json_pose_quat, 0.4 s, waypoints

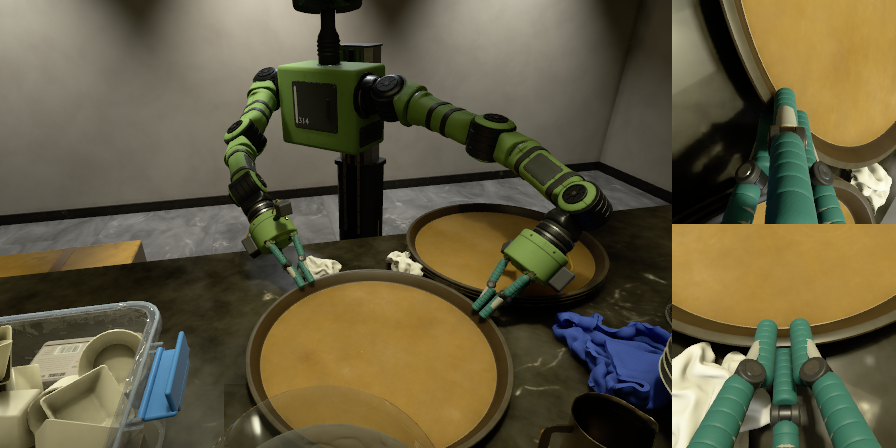R 574 309 884, 24 80 -55, 91 1 41, 11. L 471 615 883, 56 -42 -71, 58 -42 70, 10. Camera 1061 746 1333, -72 -53 -45, -58 82 -3
{"right": {"position": [0.574, 0.309, 0.884], "rotation": [0.177, -0.550, -0.687, -0.440], "gripper": 0.011}, "left": {"position": [0.471, 0.615, 0.883], "rotation": [0.340, 0.825, 0.419, 0.170], "gripper": 0.010}}

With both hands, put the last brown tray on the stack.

{"right": {"position": [0.567, 0.309, 0.935], "rotation": [0.167, -0.536, -0.690, -0.457], "gripper": 0.000}, "left": {"position": [0.466, 0.613, 0.936], "rotation": [0.343, 0.821, 0.415, 0.192], "gripper": 0.000}}
